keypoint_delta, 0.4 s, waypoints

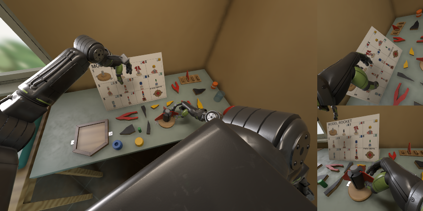R 92 599 346, -71 70 -3, -17 -14 98, 23, tips 15 27 124, 24 65 125, 6 66 125, -10 42 60, -22 40 55. L -165 400 438, 0 100 -1, -30 0 -95, 62, tips 15 -8 125, 24 -85 126, 7 -85 126, -10 -40 66, -22 -39 60. Base. Camera 674, 0 83 55, 100 0 0

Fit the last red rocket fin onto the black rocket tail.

R502453501499499507502501498t500501501i500501500m500499501r500498506l501499505 L500500500499500496502500504t500500500m500499500r500500500l501500499 B500500500
